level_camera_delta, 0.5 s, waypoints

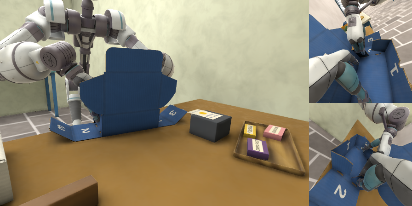R -197 217 627, 14 96 -23, 87 -1 49, 0, tips 22 50 152, 25 68 155, 9 56 79. L -83 220 699, -1 100 -2, 54 2 84, 86, tips 22 15 151, 22 -130 153, 9 -54 93. Base. Camera 276, 1 24 97, 100 -4 0

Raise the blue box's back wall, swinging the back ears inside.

R500506498500500501500t502511496i502487495m500500500 L520432545500492505499t500499500i500499500m500500500 B500500500
